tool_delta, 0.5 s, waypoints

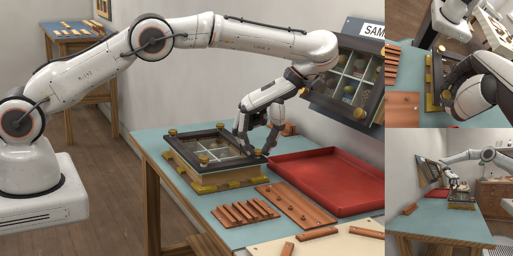R 178 464 1158, 0 100 0, -100 0 10, 16, tips 20 49 176, 34 86 177, 8 85 176, -14 60 80, -31 60 73. Base. Camera 555, 0 33 94, 100 -1 0

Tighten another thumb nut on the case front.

R499501499501499491501t500499500i500501500m500501500r500499500l501500500 B500500500
